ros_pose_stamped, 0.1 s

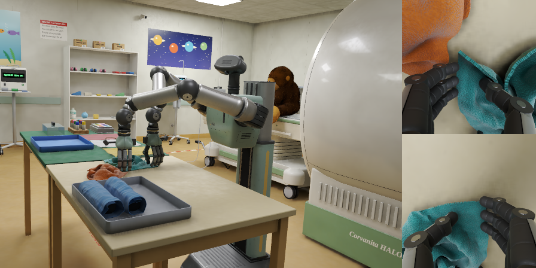R 484 -40 823, 0 1 -100, -38 93 1, 34, tips 0 -26 145, 23 25 147, 0 25 146, -23 25 147. L 638 4 821, -1 0 -100, -17 -99 0, 31, tips 0 25 145, 23 -24 147, 0 -23 147, -23 -24 147. Base. Camera 1068 1606 1233, -45 -88 -15, -89 45 5
right_pose: {position: {x: 0.4845, y: -0.0400, z: 0.8226}, orientation: {x: -0.192, y: 0.981, z: 0.004, w: 0.001}}
right_gripper: {position: 0.0336}
right_thumb: {thumb_x: 0.0000, thumb_y: -0.0261, thumb_z: 0.1448}
right_index: {index_x: 0.0230, index_y: 0.0247, index_z: 0.1467}
right_middle: {middle_x: 0.0000, middle_y: 0.0252, middle_z: 0.1465}
right_ring: {ring_x: -0.0230, ring_y: 0.0250, ring_z: 0.1466}
left_pose: {position: {x: 0.6382, y: 0.0041, z: 0.8214}, orientation: {x: -0.996, y: 0.084, z: 0.007, w: 0.001}}
left_gripper: {position: 0.0307}
left_thumb: {thumb_x: 0.0000, thumb_y: 0.0249, thumb_z: 0.1448}
left_index: {index_x: 0.0230, index_y: -0.0236, index_z: 0.1469}
left_middle: {middle_x: 0.0000, middle_y: -0.0235, middle_z: 0.1470}
left_ring: {ring_x: -0.0230, ring_y: -0.0235, ring_z: 0.1470}
base: {forward: 0.0000, left: 0.0000, turn_left: 0.000}

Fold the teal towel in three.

right_pose: {position: {x: 0.4843, y: -0.0393, z: 0.8194}, orientation: {x: -0.192, y: 0.981, z: 0.003, w: 0.000}}
right_gripper: {position: 0.0339}
right_thumb: {thumb_x: 0.0000, thumb_y: -0.0265, thumb_z: 0.1449}
right_index: {index_x: 0.0230, index_y: 0.0250, index_z: 0.1467}
right_middle: {middle_x: 0.0000, middle_y: 0.0249, middle_z: 0.1465}
right_ring: {ring_x: -0.0230, ring_y: 0.0252, ring_z: 0.1466}
left_pose: {position: {x: 0.6380, y: 0.0030, z: 0.8176}, orientation: {x: -0.996, y: 0.084, z: 0.006, w: 0.000}}
left_gripper: {position: 0.0303}
left_thumb: {thumb_x: 0.0000, thumb_y: 0.0250, thumb_z: 0.1453}
left_index: {index_x: 0.0230, index_y: -0.0234, index_z: 0.1470}
left_middle: {middle_x: 0.0000, middle_y: -0.0234, middle_z: 0.1470}
left_ring: {ring_x: -0.0230, ring_y: -0.0234, ring_z: 0.1471}
base: {forward: -0.0001, left: -0.0001, turn_left: 0.000}
